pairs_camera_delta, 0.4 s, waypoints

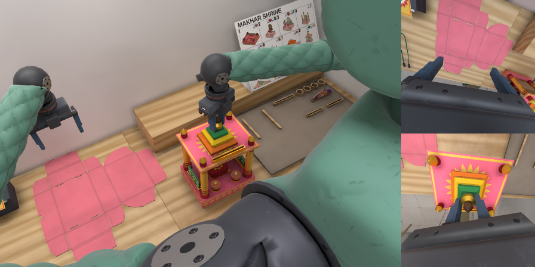R 52 -31 1023, 4 67 74, 69 -56 47, 31. L -426 9 994, 4 67 74, 83 -44 35, 110. Base. Camera 1043, -4 -67 -74

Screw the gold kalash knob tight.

R: position x=+1 y=+2 z=+1 rotation rx=+2.0 ry=+34.3 rz=+37.8 grip=-30 | L: position x=+0 y=+0 z=+0 rotation rx=+0.0 ry=-0.1 rz=+0.0 | base forward=+0 left=+0 turn_left=+0.0
